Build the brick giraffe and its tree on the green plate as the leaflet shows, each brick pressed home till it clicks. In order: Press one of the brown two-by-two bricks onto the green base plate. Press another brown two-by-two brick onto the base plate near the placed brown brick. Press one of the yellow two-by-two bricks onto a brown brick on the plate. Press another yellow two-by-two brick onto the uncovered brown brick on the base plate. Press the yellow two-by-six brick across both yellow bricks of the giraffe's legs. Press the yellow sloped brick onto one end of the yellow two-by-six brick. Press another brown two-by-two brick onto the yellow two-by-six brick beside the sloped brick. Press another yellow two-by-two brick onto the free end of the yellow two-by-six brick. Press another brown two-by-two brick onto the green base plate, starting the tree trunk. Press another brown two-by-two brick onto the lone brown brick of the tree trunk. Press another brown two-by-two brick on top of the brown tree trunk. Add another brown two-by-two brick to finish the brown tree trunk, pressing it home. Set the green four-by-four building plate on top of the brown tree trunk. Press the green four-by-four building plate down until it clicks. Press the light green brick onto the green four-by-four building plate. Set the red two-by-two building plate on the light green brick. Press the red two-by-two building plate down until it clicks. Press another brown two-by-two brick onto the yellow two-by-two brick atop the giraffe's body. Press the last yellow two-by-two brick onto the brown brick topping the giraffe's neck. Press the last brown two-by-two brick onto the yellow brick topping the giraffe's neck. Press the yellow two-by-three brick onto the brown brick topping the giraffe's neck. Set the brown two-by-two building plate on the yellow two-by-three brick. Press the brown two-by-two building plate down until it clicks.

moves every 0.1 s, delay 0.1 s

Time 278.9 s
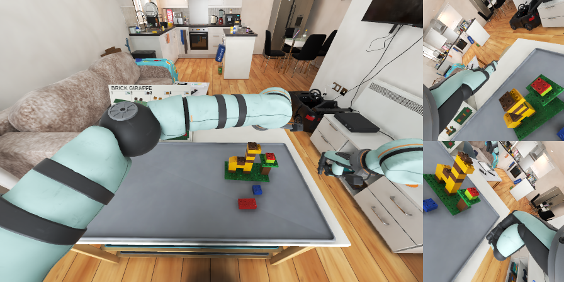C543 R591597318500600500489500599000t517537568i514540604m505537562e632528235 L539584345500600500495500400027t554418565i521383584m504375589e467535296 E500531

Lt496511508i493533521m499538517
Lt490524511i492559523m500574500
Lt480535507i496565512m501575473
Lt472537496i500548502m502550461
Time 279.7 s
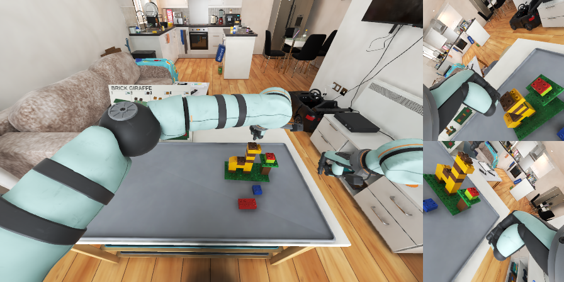C543 R591597318500600500489500599000t517537568i514540604m505537562e632528235 L539583345500600500495500400000t520461569i514458605m505464567e467535296 E500531

L497504498501501500500t499501499
L497509498t499501499
L498510498t498501499i500501500
L499509499
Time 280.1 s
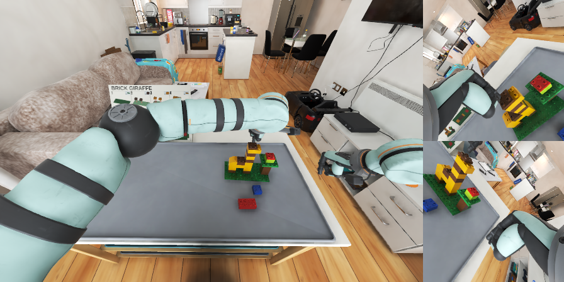C543 R591597318500600500489500599000t517537568i514540604m505537562e632528235 L539587345500600500494500400000t519462568i514460605m505463562e466536296 E500531

L499508499
L499506499
L498505499i500499500
L498508499
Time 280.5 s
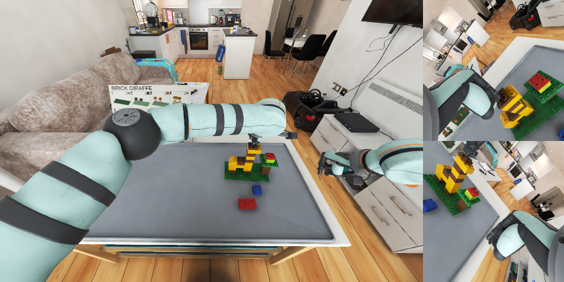C543 R591597318500600500489500599000t517537568i514540604m505537562e632528236 L539590345500600501494501400000t518463568i515461604m505463562e466538297 E500531

L498509500
L498510500
L499511499i499496502
Li499495502
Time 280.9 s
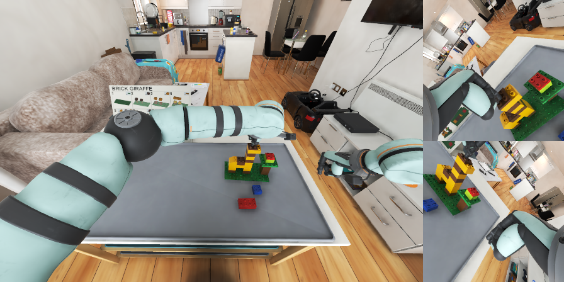C542 R591597318500600501489499599000t517537568i514540604m505537562e632528236 L539591346500600501495501400000t518464568i515464603m505463562e466540297 E500531

L499509498i499494502
L499506497i499494502
L499504496
L499500496
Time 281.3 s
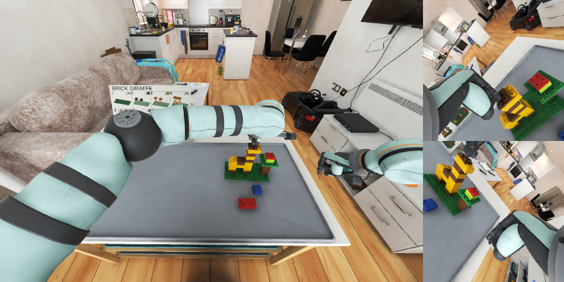C543 R591597318500600500489500599000t517537568i514540604m505537562e632528236 L539590346500600501495501400000t518463568i515463604m505463562e466539297 E500531

L499494497i499495502
L499487498i499495502
L499481498
L499482497i500501500
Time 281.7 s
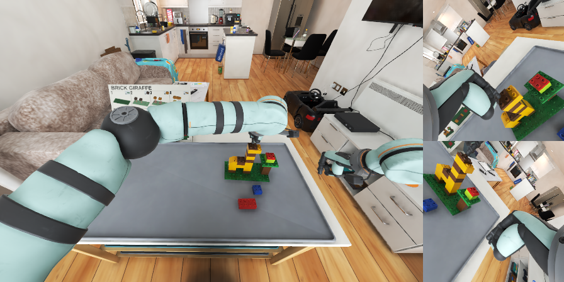C543 R591597317500600500489500599000t517537568i514540604m505537562e632528235 L539587344500600500494500400000t518463568i514457605m505463562e466537296 E500531

L498489498
Li500502499
hold
hold
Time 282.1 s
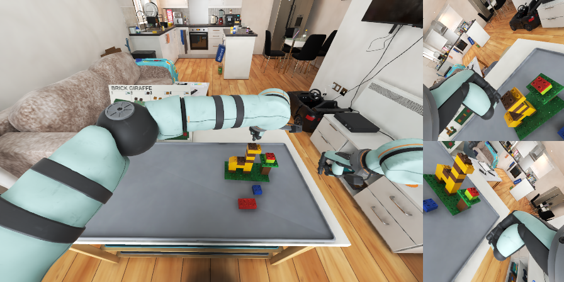C543 R591596318500600500489500599000t517537568i514540604m505537562e632528235 L539584344500600500494500400000t518463568i514460604m505463562e466535296 E500531

Li500501500
Li500502500
L499498498i500501500
Li500499500
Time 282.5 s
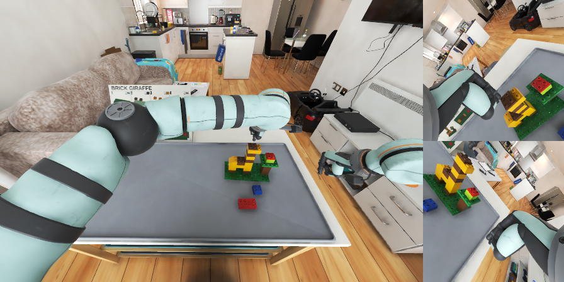C543 R591597318500600500489500599000t517537568i514540604m505537562e632528235 L539584344500600500494500400000t518463568i515461604m505463562e466535296 E500531

hold
hold
L490499496
L480498493i500499500e480494505
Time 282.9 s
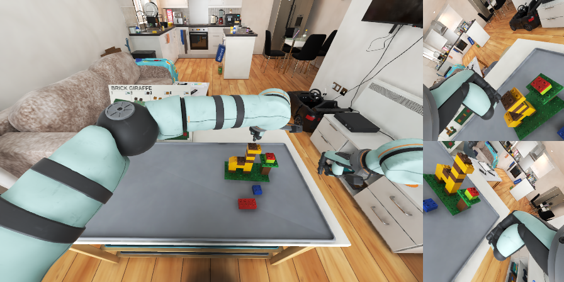C543 R591597318500600500489500599000t517537568i514540604m505537562e632528235 L538584344500600500494500400000t518463568i515462604m505463562e466535296 E500531

L467497491e467491506
L458496489500501500500i500499500
L451496487i499498501
L447498486499501500500
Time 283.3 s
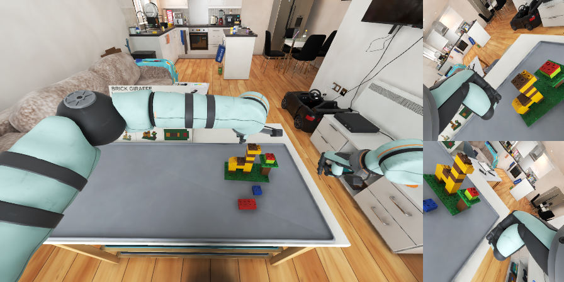C543 R591597318500600500489500599000t517537568i514540604m505537562e632528235 L523583340500600501493501400000t518463568i515462604m505463562e451532299 E500531

L446497486i500499501
L446496486499501501500i500499500
L445497486499501501500i500499500
L445497486
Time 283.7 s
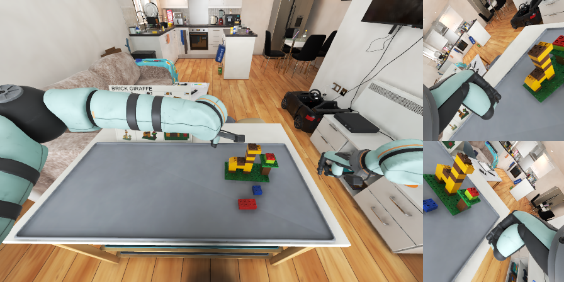C543 R591597318500600500489500599000t517537568i514540604m505537562e632528235 L503582335500600501492501400000t518463568i515461604m505463562e427529297 E500531

L446497486499501500500
L446497486
L446496486499501501500
L446496487500502501500
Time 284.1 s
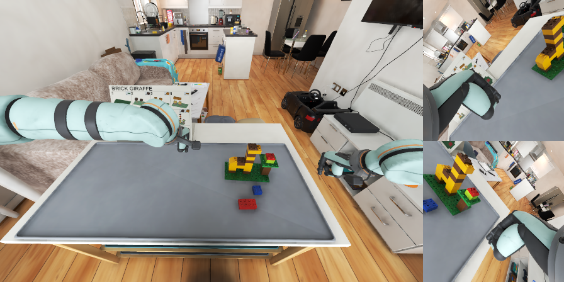C543 R591597318500600500489500599000t517537568i514540604m505537562e633528235 L477582328501600501490501400000t518463568i515460604m505463562e404529287 E500531

L446497487
L445497486499501501500
L446497486
L446497486499501500500
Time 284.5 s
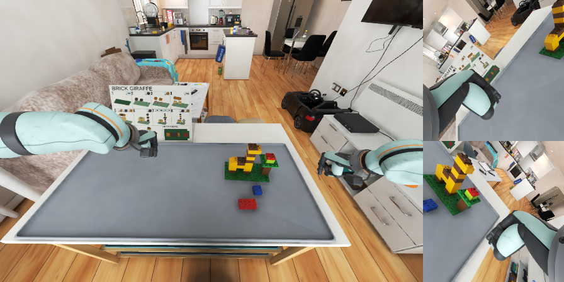C543 R591597318500600500489500599000t517537568i514540604m505537562e633528236 L453581322500600500488500401000t518463568i515460604m505463562e385529269 E500531

L447497486500501500500
L450496487500501500500
L457497488
L465497491
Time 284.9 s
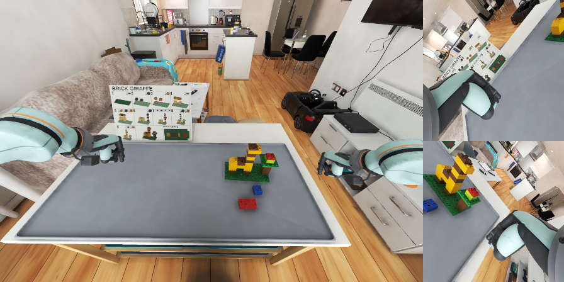C542 R591597318500600500489500599000t517537568i514540604m505537562e633528236 L431580317501600500486501401000t518463568i515460604m505463562e373527246 E500531

L475498494
L484498496
L493498497
hold
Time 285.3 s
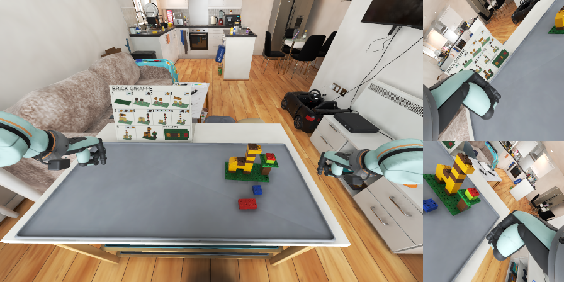C542 R591597318500600500489500599000t517537568i514540604m505537562e633528236 L421579314501600500486500401000t518463568i515460604m505463562e371525234 E500531

L500499499
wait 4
L501499500
hold
hold
